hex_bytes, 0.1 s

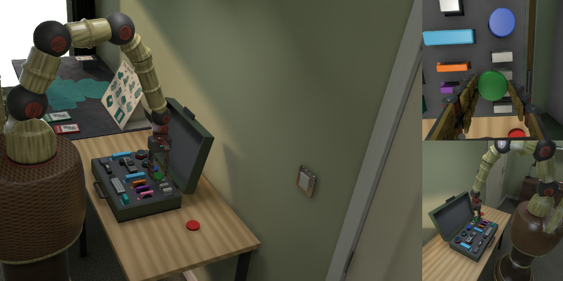R -123 1069 1607, 0 100 -1, 88 0 47, 50. Base. Camera 1209, 5 48 87, 99 -10 0

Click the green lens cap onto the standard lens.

925816803800800800AE2800800800
